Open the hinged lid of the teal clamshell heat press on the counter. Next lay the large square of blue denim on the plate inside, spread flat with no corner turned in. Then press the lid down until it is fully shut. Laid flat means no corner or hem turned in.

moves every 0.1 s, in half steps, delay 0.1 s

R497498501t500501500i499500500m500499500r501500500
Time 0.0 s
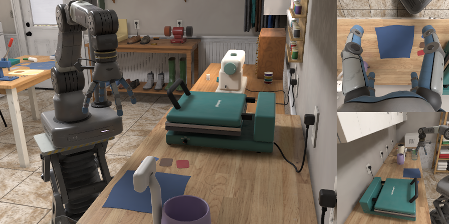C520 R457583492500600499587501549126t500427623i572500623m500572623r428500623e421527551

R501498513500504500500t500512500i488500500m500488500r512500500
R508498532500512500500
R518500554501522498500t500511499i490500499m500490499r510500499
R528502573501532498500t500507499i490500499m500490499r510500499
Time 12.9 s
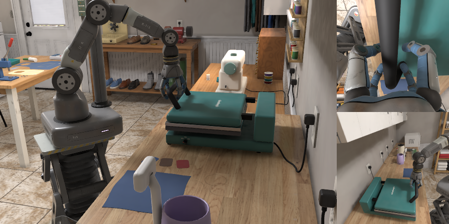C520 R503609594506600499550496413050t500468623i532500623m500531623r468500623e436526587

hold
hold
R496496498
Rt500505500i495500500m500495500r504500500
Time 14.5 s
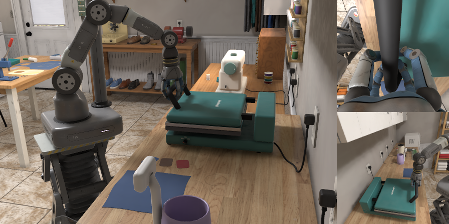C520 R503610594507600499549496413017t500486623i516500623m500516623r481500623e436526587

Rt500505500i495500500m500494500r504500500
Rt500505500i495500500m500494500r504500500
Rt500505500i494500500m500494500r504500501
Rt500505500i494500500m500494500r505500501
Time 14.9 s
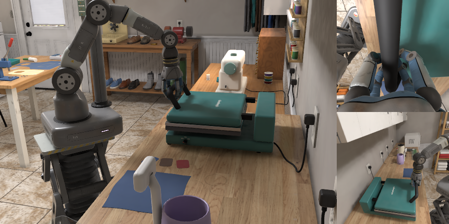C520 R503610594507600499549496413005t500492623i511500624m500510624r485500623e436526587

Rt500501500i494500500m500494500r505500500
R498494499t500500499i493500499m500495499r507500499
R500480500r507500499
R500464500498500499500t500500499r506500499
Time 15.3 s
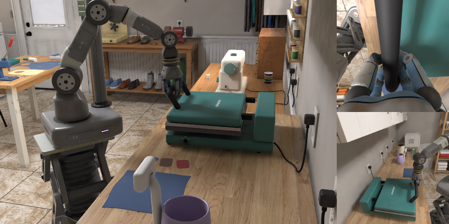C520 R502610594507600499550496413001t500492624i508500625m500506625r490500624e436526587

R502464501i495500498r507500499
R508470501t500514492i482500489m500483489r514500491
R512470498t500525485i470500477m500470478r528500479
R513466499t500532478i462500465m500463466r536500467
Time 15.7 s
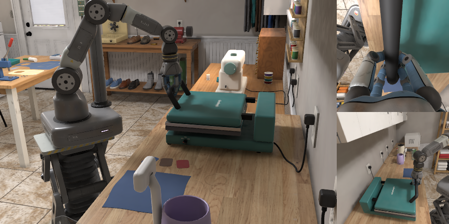C520 R502606595506600497550495413006t500487625i506500625m500506624r491500624e435526587

R498502499500500500500t500530479i464500467r533500470
Rr532500472
Rt500526481r530500473
hold
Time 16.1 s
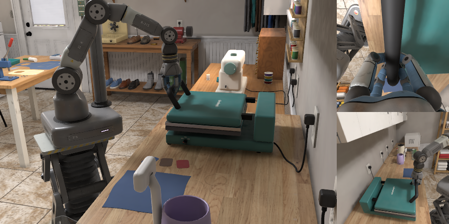C520 R502607595506600497550495414000t500492623i505500623m500505624r495500621e435525588

hold
R499494497
R499496497i466500468m500465467r529500473
R498498499i467500468m500466467r528500473
R498498499501500503500t500525482i466500468m500465467r529500473
R498498499504502511500i467500468m500466467r528500473
R496498498507502518500i466500469m500465468r529500474
R496496498508500521500
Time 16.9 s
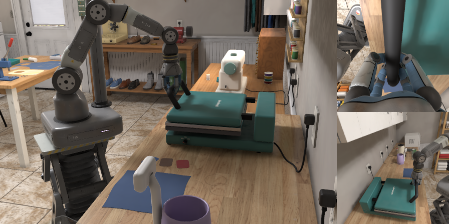C520 R502607595502600498550497413000t500492623i504500623m500505623r495500621e437526588

R496494498507500518500
R499486497
R502478496
R503472497i465501469m500464468r530501474
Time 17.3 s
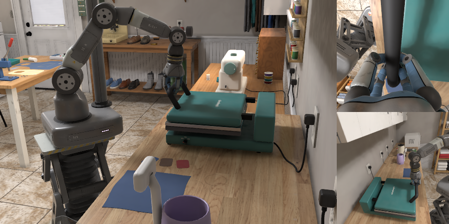C520 R501607595490599503550507414000t500492623i504500623m500505623r495500621e442529587

R506468496
R509464495
R509460495
R511458496
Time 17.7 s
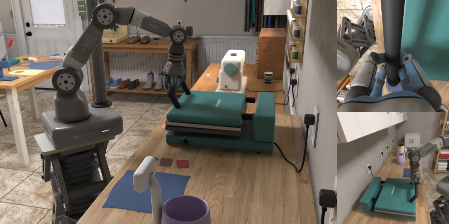C520 R501606595489599502550507414000t500492623i505500623m500505623r495500621e442530587

R511456494
R513456495501502494500
R516454494500502489500
R521450492500502485500
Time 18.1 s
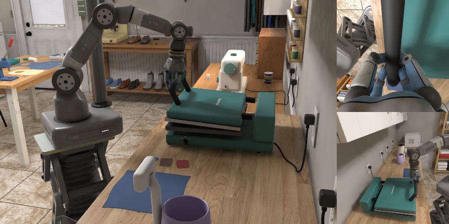C520 R502602595490599502550507413000t500492623i505500623m500506623r495500621e442530587

R526442490498502480500
R535432489496500474500
R546424485494500469500
R558416481492502464500
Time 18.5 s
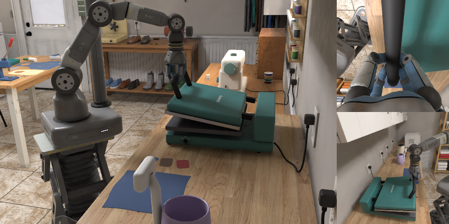C520 R506594594501600499550499414000t500492623i505500623m500506623r495500621e438527587

R568414479491502461500
R575414478491502459500
R580420476493502460500
R583426475493502460500t500525481
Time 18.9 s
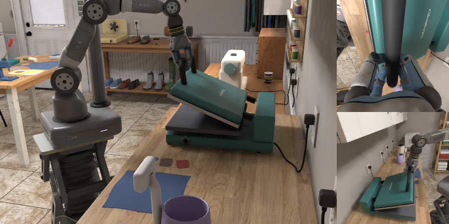C520 R517579591527596492548480415000t500492623i504500623m500505624r495500621e435525587

R585430473491502459500
R585434473491502459500
R588436472491502461500
R588440472492502462500t500524482
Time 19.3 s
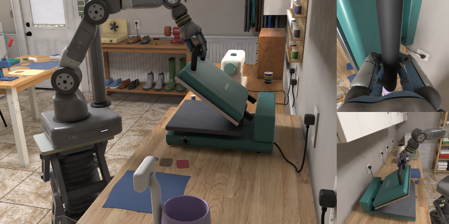C520 R533566587552584486539462416000t500493622i504500623m500505624r495500621e436526587

R588444472492500462500
R588448472491500461500
R585456473492500464500
R574466475495500472500
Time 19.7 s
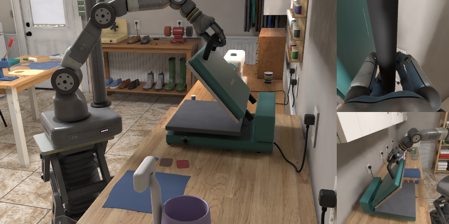C520 R550555582573565480526446420000t500494622i504500623m500505624r495500621e442530587

R559476480495498481500
R544482484
R527486488
R515490491
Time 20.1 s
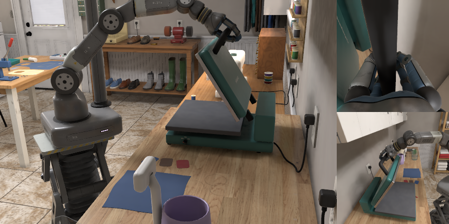C520 R562551579582553478517440422000t500494622i504500623m500505624r495500621e449535586

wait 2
Rt500520486i469500474m500468474r527500478
Rt500509495i485500491m500485491r512500492
Rt500499500i501500500m500501500r499500500
Rt500497500i503500500m500502500r497500500
Rt500496499i504500499m500504499r496500500
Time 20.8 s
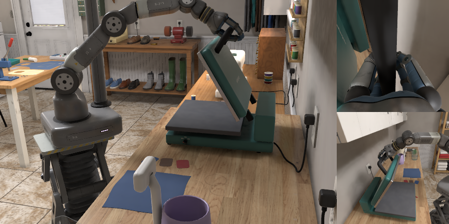C520 R563550578582552478517440422002t500492623i506500624m500507624r494500622e450537586

Rt500487499i515500499m500514499r486500500
Rt500474499i524500499m500524499r471500500
Rt500474499i525500500m500524500r467500499
Rt500479499r471500498
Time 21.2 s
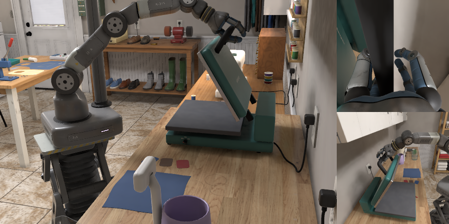C520 R564550578582552478517440422027t500478623i517500623m500518624r480500622e451537586

Rt500495500i509500500r477500497
R486496492t500502501r482500497
R472486494t500505501r486500498
R453476497t500499501r489500500
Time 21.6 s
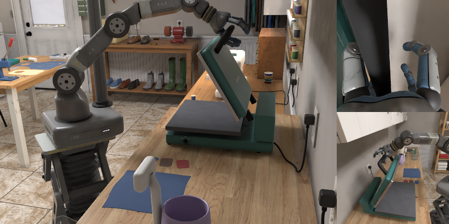C520 R565550579582553478517441421059t500462622i534500623m500534624r460500621e451537586

R429458502r500500502
R408450502r503500502
R402460501500500504500
R406472501504502506500i497500499m500497499r502500500
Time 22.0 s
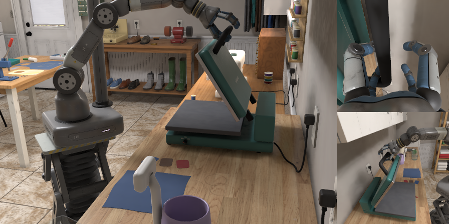C520 R553544581582552478517441421062t500459624i535500623m500535624r461500623e439528587

R409498500508504508500t500510498i487500496m500486496r514500497
R406514490511508509500t500517495i477500492m500477491r523500493
R401524482513510510500t500501500i502500500m500501500r501500500
R400530475514510513500t500496502i511500503m500511503
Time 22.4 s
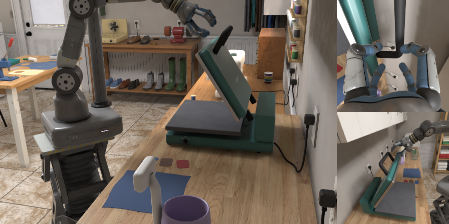C520 R533543580579557478516446418041t500469622i524500620m500524620r472500621e420519585

R401532473516510513500r489500504
R403532473517510512500t500498501
R403534472515510511500
R407536469515512511500
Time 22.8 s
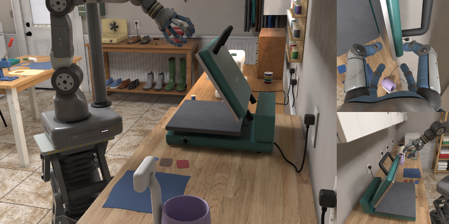C520 R512550575573565480514457411055t500465623i534500623m500533623r466500623e402517583

R413540460515514511500
R418546454516516509500
R427552447515518506500
R436556440514518504500
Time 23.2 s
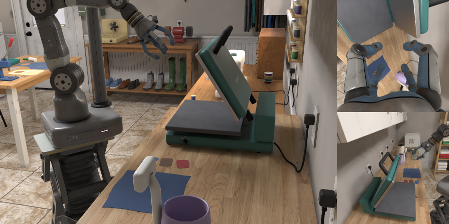C520 R493560567567572481507468405056t500465623i535500623m500534623r466500623e387519584

R448558434512520503500
R456560429512522503500
R460562426513522501500
R462564425511522500500
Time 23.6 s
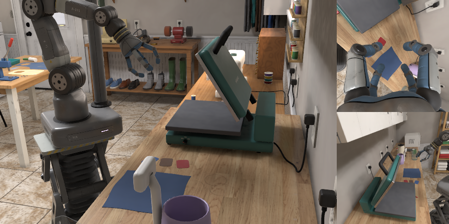C520 R481573553562575479493478403056t500465623i535500623m500534623r466500623e383520590

R464564426511522500500
R464564426511522500500
R465564424509522499500
R465564424509522499500
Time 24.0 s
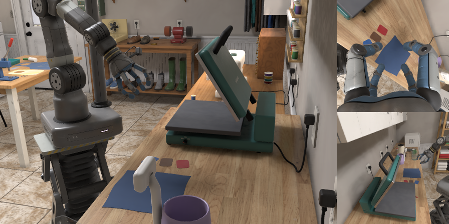C520 R473588537559577476477487404056t500465623i535500623m500534623r466500623e391518592

R464564426511522500500
R464564426511522500500
R465560429509520499500
R466558431507520499500
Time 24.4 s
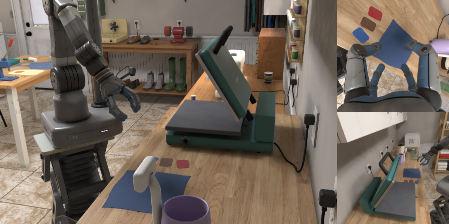C520 R465602520554580473461495408056t500465623i535500623m500534623r466500623e403517581

R472546444507516499500
R479532463504512500500
R489516480502508501500
hold
